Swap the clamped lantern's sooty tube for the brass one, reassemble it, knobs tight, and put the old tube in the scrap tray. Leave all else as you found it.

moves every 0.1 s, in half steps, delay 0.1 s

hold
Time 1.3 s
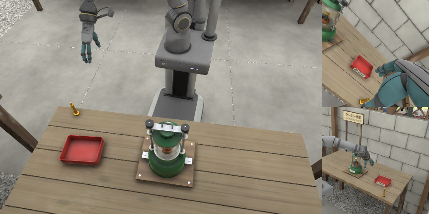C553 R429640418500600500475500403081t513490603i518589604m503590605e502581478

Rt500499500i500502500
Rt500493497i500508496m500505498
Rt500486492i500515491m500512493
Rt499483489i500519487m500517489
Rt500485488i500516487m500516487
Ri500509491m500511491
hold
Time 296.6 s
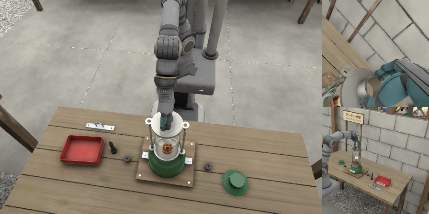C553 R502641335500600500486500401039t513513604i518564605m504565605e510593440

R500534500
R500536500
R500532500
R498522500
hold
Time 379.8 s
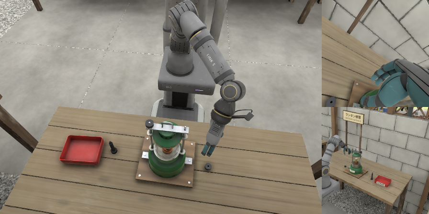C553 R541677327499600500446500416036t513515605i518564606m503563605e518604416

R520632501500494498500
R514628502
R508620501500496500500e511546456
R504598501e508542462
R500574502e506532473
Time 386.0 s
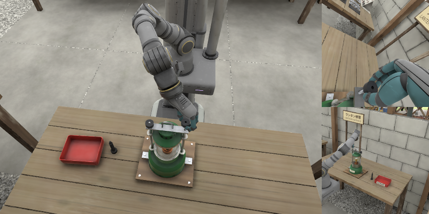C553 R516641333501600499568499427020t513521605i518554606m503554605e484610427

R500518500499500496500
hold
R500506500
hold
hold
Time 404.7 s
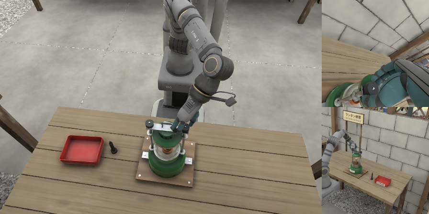C553 R517648333500600501433501426033t512517604i517562605m503562605e512595432

R498498498498366498500
R497498496498366498500
R495496497498366498500e380546487
R496492499497364496500
R494490499497364496500
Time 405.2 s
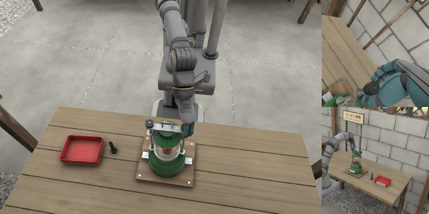C553 R517648334498600502524502403032t512517604i518562605m503562605e494600434

R494494499497364496500
R496498499499366496500t500501500m500499500
R496502499502370498500t500505500i500496500m500495500
R496504499502378498500
R498504500502398500500t500504500i500496500m500495500
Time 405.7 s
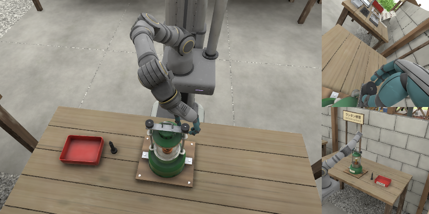C553 R516647333499600500594500466028t513519604i518560605m503559605e487621412

R500504502502424500500t500504500i500496500m500495500
R501502504500454500500i500498500m500495500
Rt500504499i500497499m500499500
R501500504500492502500t501514496i500491497m500498498
Rt502522492i499486495m501495497
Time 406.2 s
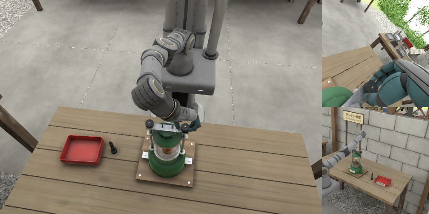C553 R516647333501600499600500509022t512521604i518557605m503555605e500628401

Rt503523492i499486496
Rt503523492i499485496m501494498
R500498500500508500500
R500498500500528500500t504523492
R500498500500552500500m500494498
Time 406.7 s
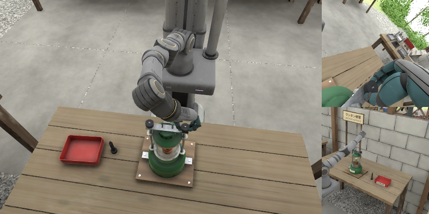C553 R516647333500600500600500508019t511523604i517556605m504554604e497627402

R500498500500584500500t504520493i500488496m500495498e406448594
R500498500500610500500t504516495i500490497m500496499
R502498502500626498500m500497499
R502500502498632498500t503518494i499488496m500496499
R502500502498634498500t503520494
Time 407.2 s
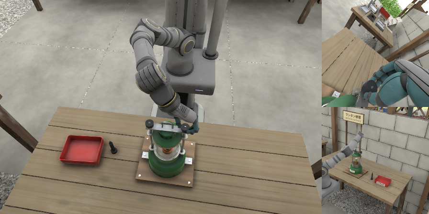C553 R516647333499600500581501442019t512523604i518556605m504554604e484612425

R502500500500634498500t504522492i499486495m500495498
R502502500500634500500t505523492
R502502498500634500500t506523492i499486495
R502500498498634500500
R502498498498634500500e572488482
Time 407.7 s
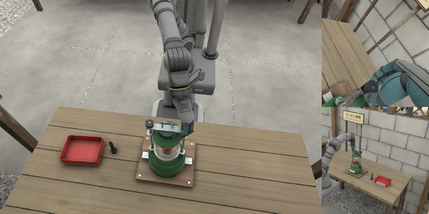C553 R516648333500600502497502400018t510523604i518555605m503553604e507595436

R502498498498634502500
R499498496498636502500
R499498496499636504500t507523491
R499498496499636504500
R499498496499630504500
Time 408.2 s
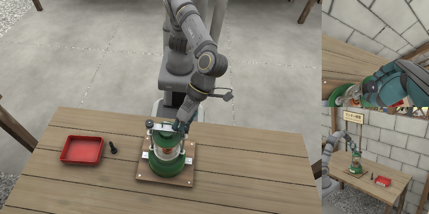C553 R516647333502600501415502447019t511523604i518555605m503554604e514600422

R499498496501618504500
R500498498501594504500
R500498498500568502500t507518494i499490497m500496499
R500498498500540502500t503506499i500496499m500499500
R500498498502516502500t500499500i500501500m500500499
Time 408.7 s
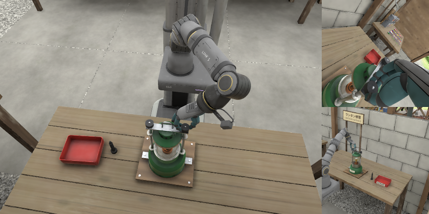C553 R516647333500600499401501516019t510523604i518556605m503554605e522613406

R500498498502484502500t500498500i500501500m500501500e490492512
R500500498502450500500t501498500i500502500m500502500
R500498500500414500500t501498500i500502500m500502500
R500498500500388500500t501496500i500504500m501504500
R500500502500372500500t502496500m501506500
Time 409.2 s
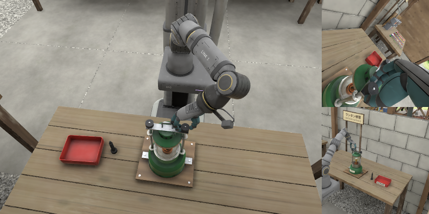C553 R516647333500600500401500489025t510519604i518558605m502556604e516604415

R500502502502366500500t502498500m501507500e465436611
R503500504500364500500m500503500
R503498504500364500500
R502498502500364500500
R500500500500364500500e441502534
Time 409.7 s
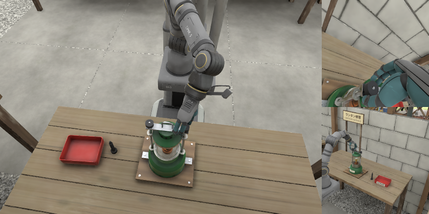C553 R517648333500600501453501412032t512517604i518561605m503562605e510594435

R497498496498364498500
R495494497498364498500
R496492499497364496500
R498492498497364496500
R496496499499364496500
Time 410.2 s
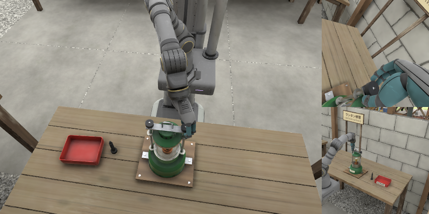C553 R517647334499600501548502412032t512517604i518561605m503562605e489605430

R498500500499366496500t501503500i500498500m500498500
R498502500500372498500t501505500i500496500m500493500
R498504500500382500500m500491500
R498504500502406500500t500504500i500496500m500496500
R500504502502432500500t500503500i500496500m500496500
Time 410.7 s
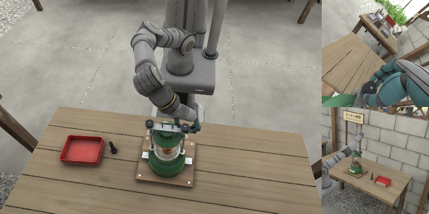C553 R516647333500600499599500486023t513521604i518558605m503555605e492624407

R501502504502462500500t500502500i500498500m501500500
Rt501511497i499493498m500497499
Rt502520494i499488496m500495498
Rt502523492i499486495m500493497
Rt502523492i500485495m501492497
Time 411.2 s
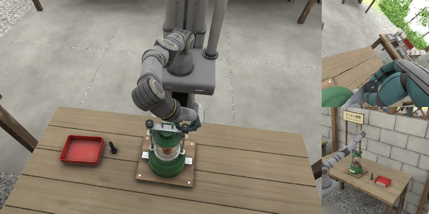C553 R516647333500600500600500509020t513523604i517556605m503554604e500628400

hold
R500498500500512500500
R500498500500534500500t503522492
R500498500500560500500e411458575
R500498502500592500500
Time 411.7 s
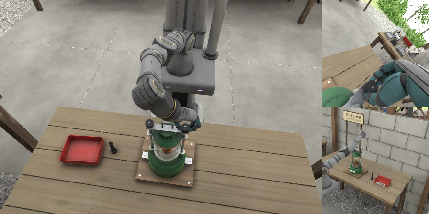C553 R516647333500600500600500499019t512523604i519556605m504553604e492624406

R502498502498616500500
R502498502498630500500t505522492m500493498e470408626
R502498502500634498500
R502500500500634498500
R502500500500634498500
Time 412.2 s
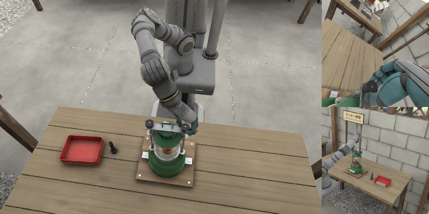C553 R516647333499600501564501423019t511523604i519555605m503553605e487606430

R502502500498634500500
R502500500498634500500t507523492
R502498498498634500500
R502498498498636500500
R502498498498636502500
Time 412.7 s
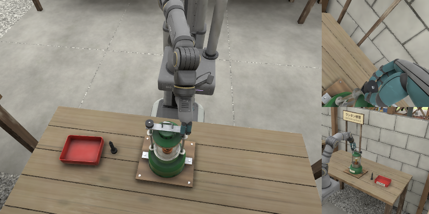C553 R516648333501600501472502404018t511523604i519555605m503553605e510594435

R501498496498636502500e521532418
R499498496499636504500
R499498496499634504500
R499498496499628504500
R500500498501612504500
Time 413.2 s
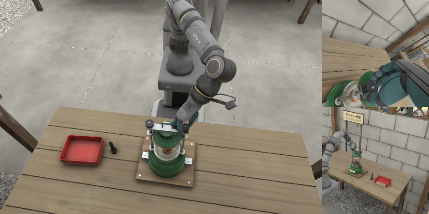C553 R516648333501600500405501469019t512523604i519555605m503553605e516604416

R500500498500586502500t508524491
R500500498500560502500t505515496i499492498m500496499
R500498498500534502500t501502500i500498500m500499500
R500498498500508502500t500499500i500501500m500501500
R500500498502474500500t500498500i500501500m500501500
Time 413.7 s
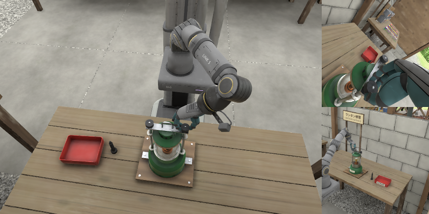C553 R516647333500600500402500520021t511522604i519556605m503554605e522614405

R500500498502440500500t501498500i500502500m500502500e467446550
R500498498502406500500t501498500i500502500m500502500
R500498500500382500500t501495500i500505500m501506499
R500498502500370500500t501497500i499503500m501508499
R501500504500366500500i499502500m501506500
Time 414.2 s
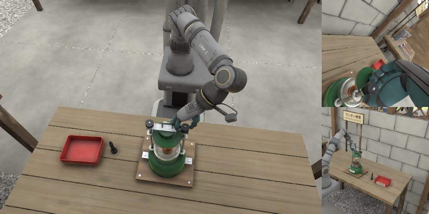C553 R516648333500600500406500466029t512518604i519560605m503559605e514600421

R503498504500364500500m500502500
R500500502500364500500e474472579
R500498500500364500500i500501500m500499500
R498498498500364498500
R498496498498364498500e396532498
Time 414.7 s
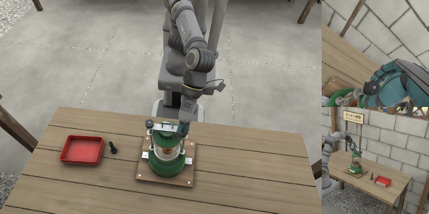C553 R517648334499600502477502403033t512516604i518561605m503562605e507594436

R497494496497364496500
R496492499497364496500
R496492499497364496500
R496496501499364496500
R496502501500368498500t501505500i500496500m500496500
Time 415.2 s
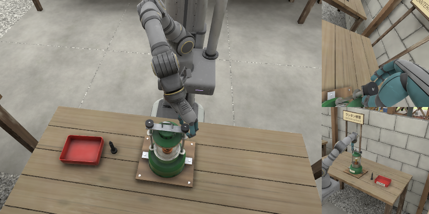C553 R517647333499600500569501428033t512516604i518562605m503562605e485610425

R496504499500374498500i500495500
R498504498500388500500m500496500
R500504500502414500500t500504500i500495500m500496500
R501504504502442502500t500504500i500495500m500496500
R501500504502470502500t500499500i499500500m500496500
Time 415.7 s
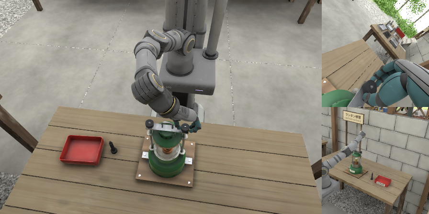C553 R516647333500600499600500500023t513521605i518557606m504556605e496626403

Rt500507499i499495499m500499500
Rt501516496i499489497m500497499
Rt502525491i500484494m500495497
R498500500500500500500t502523492i500486495
Rt501518494i499488496m500494498
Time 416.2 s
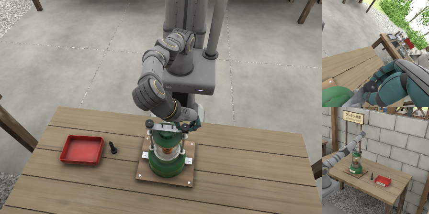C553 R516648333500600500600500509020t513523604i519556605m503555604e500628400

Rt501517495
R500498500500518500500
R500498500500542500500
R500498500500576500500t501518494e401446593
R500498500498604498500t501521493i499486496m501494498
R502498500498624498500t501523492i499484495m501493498
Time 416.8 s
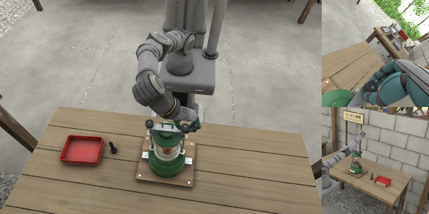C553 R516647333499600500598501482020t513523604i518556605m503555605e487620413

R502500500498632498500t502524491i499483494m501493497
R502500500500636498500
R500500500500636498500t502525491i499484495e581400590
R500502498500634498500
R500502498500634500500
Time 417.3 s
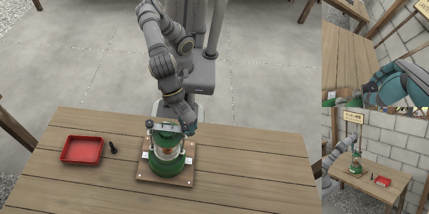C553 R517648333499600501541501409020t512523604i518555605m503555605e495599434

R498500498498634500500
R498498498498636500500
R498498498498636500500
R498498498498636502500
R498498498499636504500
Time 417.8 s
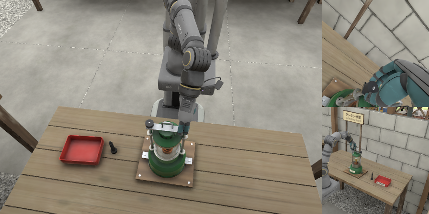C553 R517648333502600501447502415020t511523604i518555606m503555605e512595432

R498500498499636504500e521556393
R498500498501632504500t505524491m500491497
R498500500500624502500
R498500500500602502500
R498500500502576502500t505522492i499486495m501493497
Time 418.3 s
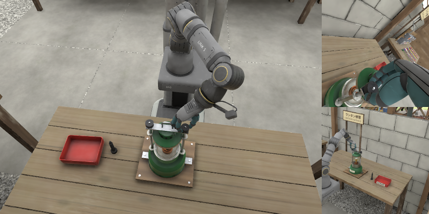C553 R516648333501600499400501493019t511523604i518554606m503555605e519608410

R500500502502548502500t502510497i500494498m501497499
Rt500499500i500501500m501500500
R500500502502494502500t500499500m500501500
R500500500502462500500t500498500i500501500m500501500
R500500500500426500500t500498500i500502500m499502500
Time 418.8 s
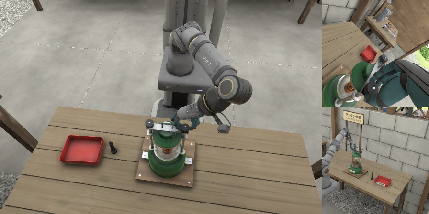C553 R516648333500600500401500517023t510521604i518557606m503557605e521612407

R500498500500396498500t500496500i500503500m500504500e454418594
R500498502500376500500t501496500i500505500m500506500
R498500502500366500500t502497500m501507500
R501500504500364500500t502499500m501503500
R501500504500364500500m501500500
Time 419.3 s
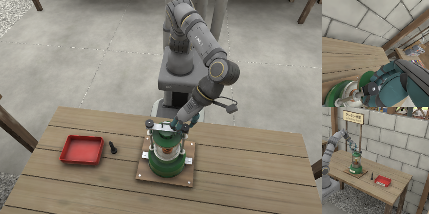C553 R516648333500600500419500441033t512517604i518561606m503563605e513597428

R500500502500364500500m500499500e471478569
R500500498500366500500
R498498498498366498500
R497496496498364498500e385542488
R496492499497364496500
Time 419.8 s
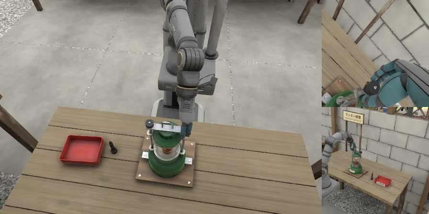C553 R517649334499600502504502400033t512517604i518562606m503562605e501596436

R496492499497364496500
R494494499497364496500
R496498499499364496500t500501500i500497500m500499500
R496500499500370498500t500505500i500494500m500495500
R496502501502378498500i500494500
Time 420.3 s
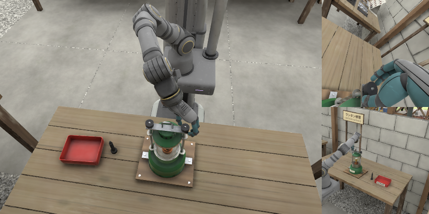C553 R517647333499600500586500449031t512517604i518561606m503562605e485616418

R498504500502398500500t500504500i500493500m500495500
R498504502502424500500t500504500i500497499m500495500
R500504502500454502500t500501500i500496499m500499500
R498502502500478502500t500511497i500491497m500498499
R500500502t501519494i499486496m500496498
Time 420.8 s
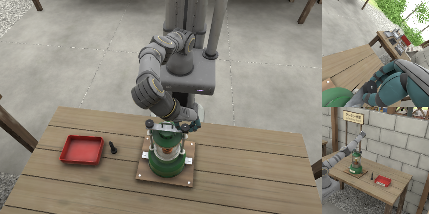C553 R516648333500600500600500508023t513520605i518556606m503555605e499627401

Rt502525491i499483494m500494497
Rt502523492
Rt502524492i499483494m501494498
R500498500500506500500
R500498498500528500500
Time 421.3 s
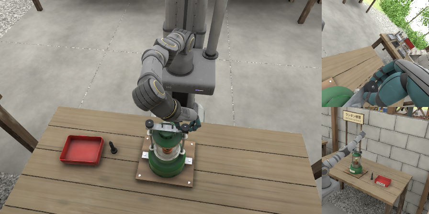C553 R516648334500600500600500509020t513522604i518555605m503554604e499627401

R500498498500554500500m500494498
R500498500500588500500e407440600
R500498500500614498500
R500498500498630498500
R502500500498636498500
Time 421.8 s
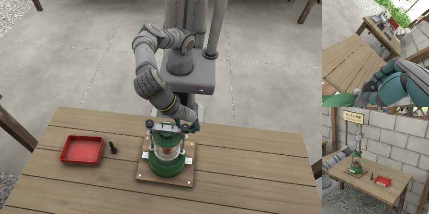C553 R516648333499600501591501458020t513522604i518555605m503554605e484614420

R502500498498636498500
R500500498500636498500
R500502498500636500500
R498502498500636500500
R498498498498636500500
